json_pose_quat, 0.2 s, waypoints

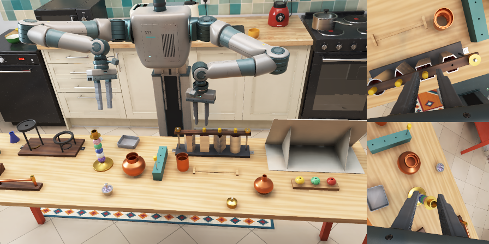R 532 -197 319, 42 4 -91, 77 -54 33, 39. L 462 228 193, 3 0 -100, -17 -99 0, 36. Base. Camera 1675 326 1049, -81 -12 -57, -11 99 -6
{"right": {"position": [0.532, -0.197, 0.319], "rotation": [0.086, 0.856, 0.470, 0.199], "gripper": 0.039}, "left": {"position": [0.462, 0.228, 0.193], "rotation": [0.001, 0.996, -0.084, 0.013], "gripper": 0.036}, "base": [0.000, 0.000, 0.000]}

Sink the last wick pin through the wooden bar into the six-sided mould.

{"right": {"rotation": [0.085, 0.856, 0.470, 0.199]}, "left": {"position": [0.499, 0.188, 0.210], "rotation": [0.000, 0.996, -0.084, 0.008], "gripper": 0.039}}
